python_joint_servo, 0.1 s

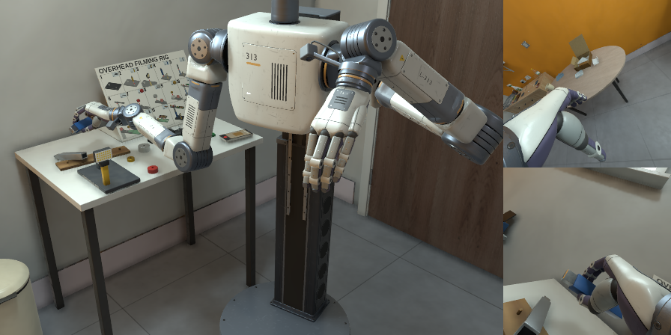R joints 7 6 103 97 -125 33 121, 99 -792 125, 21 -72 -67, 13 -66 74, 24, tips 16 27 124, 24 66 125, 7 66 125, -10 43 56, -22 41 51. L joints 69 64 -34 112 70 -99 35, 520 347 433, 0 0 -100, -100 0 0, 96, tips 15 12 123, 21 -106 124, 4 -106 125, -13 -107 122, -28 -104 102. Torso joints 712. Base. Camera 1275 678 841, -76 -48 -45, -54 84 0
right.servo_j([0.129, 0.103, 1.799, 1.684, -2.189, 0.569, 2.108])
right.gripper.move(0.024)
right.move_thumb(0.016, 0.027, 0.124)
right.move_index(0.024, 0.066, 0.125)
right.move_middle(0.007, 0.066, 0.125)
right.move_ring(-0.010, 0.043, 0.056)
right.move_little(-0.022, 0.041, 0.051)
left.servo_j([1.200, 1.121, -0.587, 1.955, 1.222, -1.723, 0.603])
left.gripper.move(0.096)
left.move_thumb(0.015, 0.012, 0.123)
left.move_index(0.021, -0.106, 0.124)
left.move_middle(0.004, -0.106, 0.125)
left.move_ring(-0.013, -0.107, 0.122)
left.move_little(-0.028, -0.104, 0.102)
torso.move(0.712)
base.move(0.000, 0.000, 0.000)

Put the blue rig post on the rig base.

right.servo_j([0.190, 0.048, 1.768, 1.666, -1.880, 0.323, 1.946])
right.gripper.move(0.009)
right.move_thumb(0.018, 0.058, 0.113)
right.move_index(0.022, 0.052, 0.120)
right.move_middle(0.005, 0.051, 0.119)
right.move_ring(-0.010, 0.044, 0.055)
right.move_little(-0.021, 0.041, 0.052)
left.servo_j([1.198, 1.123, -0.586, 1.955, 1.223, -1.722, 0.603])
